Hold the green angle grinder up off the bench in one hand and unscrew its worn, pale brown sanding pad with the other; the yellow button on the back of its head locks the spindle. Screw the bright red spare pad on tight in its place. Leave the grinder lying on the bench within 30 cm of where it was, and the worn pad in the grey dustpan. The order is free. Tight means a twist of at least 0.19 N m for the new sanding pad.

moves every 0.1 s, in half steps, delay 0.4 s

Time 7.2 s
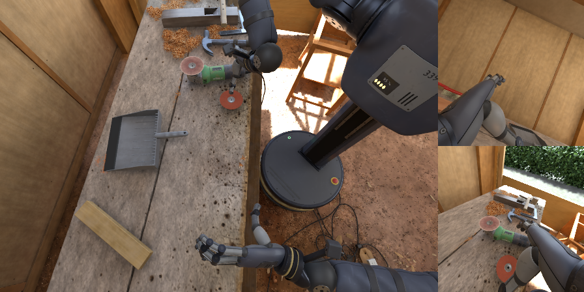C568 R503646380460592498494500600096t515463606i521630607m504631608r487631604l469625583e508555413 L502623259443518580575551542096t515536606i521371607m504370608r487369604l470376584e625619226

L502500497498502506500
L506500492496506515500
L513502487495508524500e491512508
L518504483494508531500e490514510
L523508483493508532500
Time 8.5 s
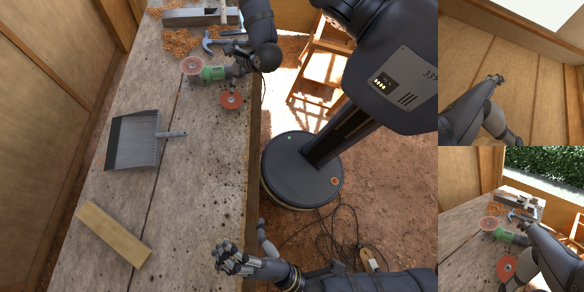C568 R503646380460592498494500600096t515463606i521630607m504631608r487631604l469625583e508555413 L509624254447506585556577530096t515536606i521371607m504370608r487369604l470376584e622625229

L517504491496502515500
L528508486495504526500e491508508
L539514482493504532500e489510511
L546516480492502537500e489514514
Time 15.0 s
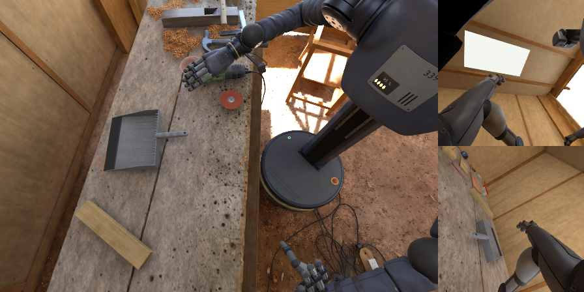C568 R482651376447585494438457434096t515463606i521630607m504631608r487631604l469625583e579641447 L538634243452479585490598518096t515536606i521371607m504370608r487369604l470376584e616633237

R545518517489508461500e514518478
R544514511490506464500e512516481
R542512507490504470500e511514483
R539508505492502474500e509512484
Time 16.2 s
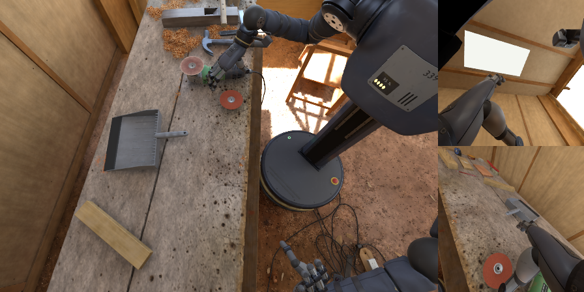C568 R508662384512597478413499451096t515463606i521630607m504631608r487631604l469625583e588651436 L538634243452479585490598518096t515536606i521371607m504370608r487369604l470376584e616633237

hold
Rt500502502i500496503m500498502r500498502l501498502
R500512500t500509507i500488509m500489508r500490509l503491510
R500530500t500512509i500486510m500487510r500488510l502490510
R500548500t500511508i500492506m500488509r500488509l502491509
R500560500499500502500t500507505i500495503m500495503r500494504l500496504
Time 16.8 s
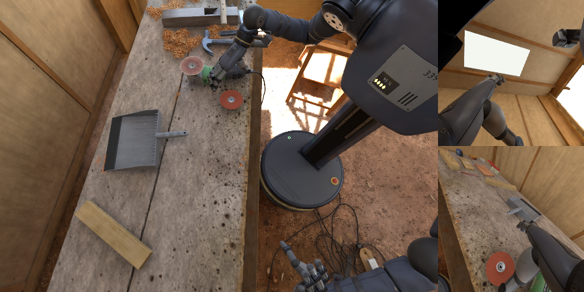C568 R509662384513597478413500451096t515463606i521630607m504631608r487631604l469625583e588651436 L538634243452479585490598518096t515536606i521371607m504370608r487369604l470376584e616633237

R503556500t501506504i500497501m500499500r500497502l500498502
R502542501t500492494i500501500m500499500
R500524500t500497498i500500501m500499501
R500510500
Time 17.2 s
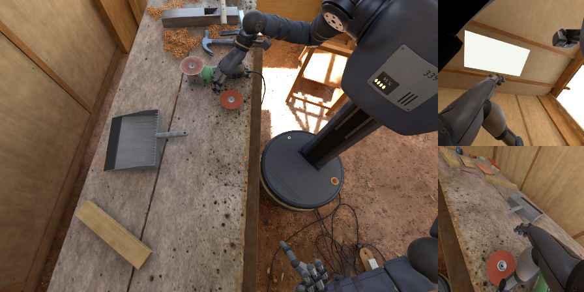C568 R509669384513597478413500451096t515475616i521617617m504617619r487618615l472615594e593652433 L538634243452479585490598518096t515536606i521371607m504370608r487369604l470376584e616633237

Rt500502501
Rt500503502
Rt500514506i500492503m500496501
R500506500t500502501i500499500m500500501
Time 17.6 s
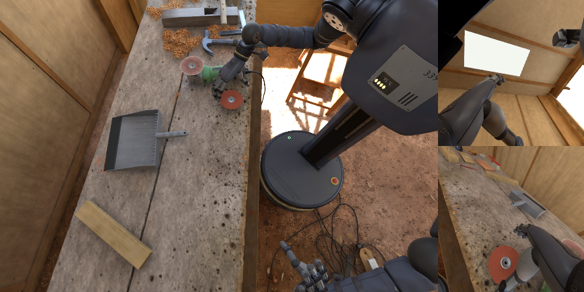C568 R509677384513597477413500451096t515473615i521617618m504616619r487617616l472613596e596653431 L538634243452479585490598518096t515536606i521371607m504370608r487369604l470376584e616633237

R499514502i500501499m500501500
R498526503t500495498
R496534505
R496538505
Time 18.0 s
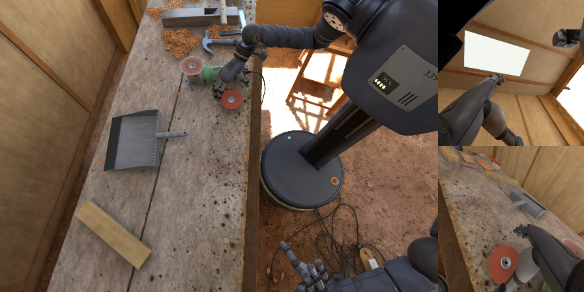C568 R509677384512597477413500451096t515478618i521614619m504615620r487616616l472613596e596653431 L538634243452479585490598518096t515536606i521371607m504370608r487369604l470376584e616633237

R498540503
R499538502
R500532500e505508486
R500524500
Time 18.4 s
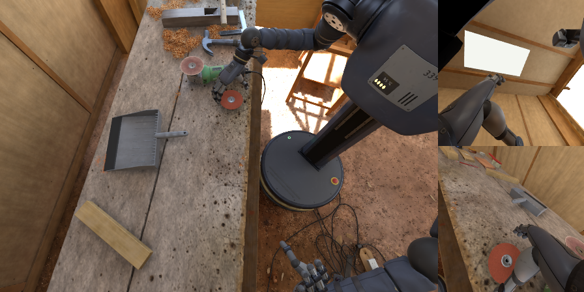C568 R508683385512597477413500451096t515478618i521615618m504616620r487616616l472613596e597653430 L538634243452479585490598518096t515536606i521371607m504370608r487369604l470376584e616633237

R500516500
R500508500
hold
hold
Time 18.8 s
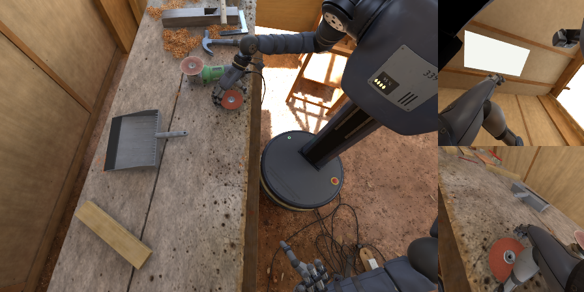C568 R508691385512597477413500451096t515478618i521615618m504616620r487616616l472613596e599655428 L538634244452479585490598518096t515536606i521371607m504370608r487369604l470376584e616633237

Rt500502501m500498501r500498501l500498501
Rt500505503i500496503m500495503r500495503l500495503
Rm500495503l500495504
R500500500i500496503m500495503r500496503l500495504
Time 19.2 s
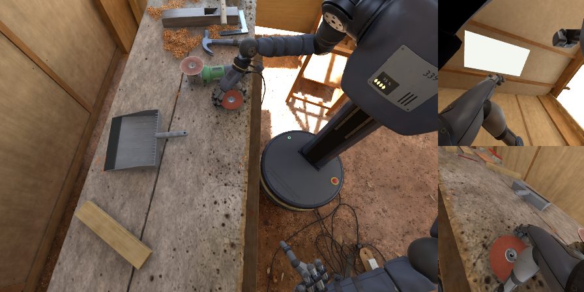C568 R508693385512597477413500451096t515478618i521615618m504616620r487616616l472613596e599655427 L538634243452479585490598518096t515536606i521371607m504370608r487369604l470376584e616633237

Rt500505503i500494504m500495503r500496503l500495504
Ri500494503m500495502r500495503l500494504
Rt500505502i500493503m500495502r500494502
Rt500507502i500495502m500495501r500493501l500497502
Rl500497502
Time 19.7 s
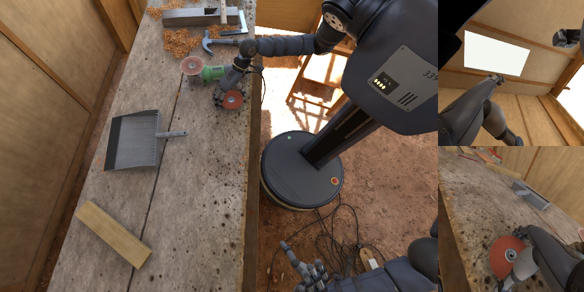C568 R508693385512597477413500451096t515483621i521611622m504610624r488611620l472606601e599655427 L538634243452479585490598518096t515536606i521371607m504370608r487369604l470376584e616633237

Rt500499500i500502499m500495500r500496500l500496502
Rm500495500r500496500
Rm500495500r500496500
Rt501507502i500497501m500500501r500499500l500501500
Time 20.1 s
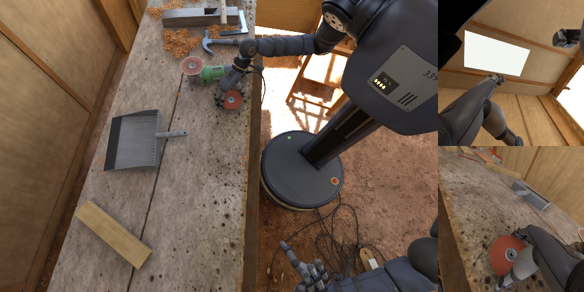C568 R508693385512597477413499451096t515489623i521606624m504604625r488603622l472601604e599655427 L538634243452479585490598518096t515536606i521371607m504370608r487369604l470376584e616633237

Rt501517504i500493503m500499501
Rt500525505i500488504m500497501r500501500
Rt499521503m500493500r500499500
Rt499522504i499485504m500489500r500496500l500499501
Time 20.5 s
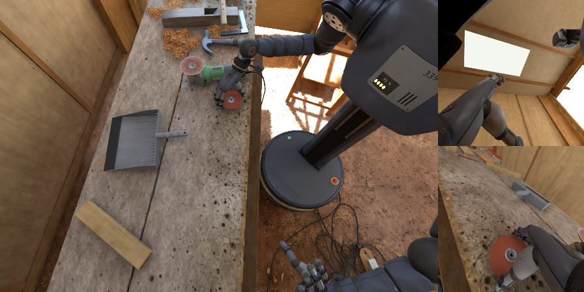C568 R508693385512597477413499451096t515486622i521607624m504601625r488600622l472599605e599655427 L538634243452479585490598518096t515536606i521371607m504370608r487369604l470376584e616633237

hold
Ri499485504
Rm501491500
R500484500
